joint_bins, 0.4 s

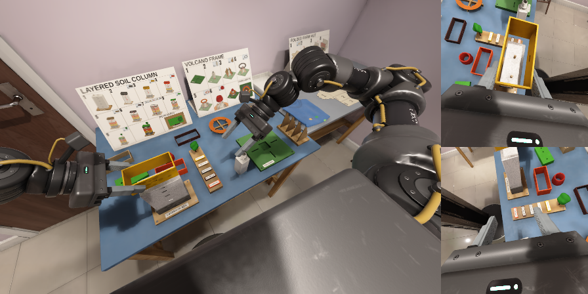R joints 83 65 -71 135 -57 23 -103, 377 -191 227, -5 71 -71, 100 8 1, 74. L joints 93 50 -78 144 -52 3 -76, 368 96 242, 5 -70 -71, -100 -7 0, 58. Torso joints 687. Base. Head -25 52. Camera 119 -31 596, 56 -26 -79, -42 -91 0

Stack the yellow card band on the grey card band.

128 128 128 128 128 128 128 171 112 126 123 127 129 112 117 128 128 128 128 128 128 128
